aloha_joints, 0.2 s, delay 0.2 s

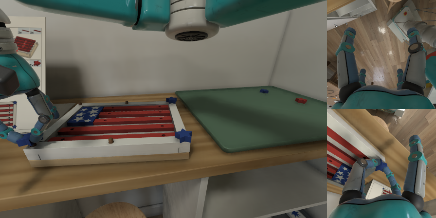R joints 80 20 -66 85 79 -95 23, 444 -5 65, 1 0 -100, 56 83 1, 12, tips 0 -12 122, 76 0 122, 0 13 122, -76 0 121. L joints 73 69 -42 130 -73 106 -11, 332 249 203, 0 0 -100, 0 -100 0, 126, tips 0 73 123, 73 0 123, 0 -73 123, -73 0 123. Torso joints 436. Base. Head -38 24. Camera 150 -57 202, 72 -56 -41, -62 -79 0
[1.271, 1.203, -0.735, 2.264, -1.276, 1.846, -0.193, 1.00, 0.000, 0.073, 0.123, 0.073, 0.000, 0.123, 0.000, -0.073, 0.123, -0.073, 0.000, 0.123, 1.399, 0.351, -1.147, 1.491, 1.372, -1.664, 0.393, 0.09, 0.000, -0.012, 0.122, 0.076, 0.000, 0.122, 0.000, 0.013, 0.122, -0.076, 0.000, 0.121, 0.436, 0.000, 0.000, 0.000, -0.663, 0.420]

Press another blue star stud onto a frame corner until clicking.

[1.271, 1.203, -0.735, 2.263, -1.276, 1.846, -0.193, 1.00, 0.000, 0.073, 0.123, 0.073, 0.000, 0.123, 0.000, -0.073, 0.123, -0.073, 0.000, 0.123, 1.383, 0.347, -1.158, 1.483, 1.356, -1.649, 0.385, 0.00, 0.000, 0.003, 0.112, 0.077, 0.000, 0.121, 0.000, -0.010, 0.108, -0.075, 0.000, 0.121, 0.436, 0.000, 0.000, 0.000, -0.662, 0.420]
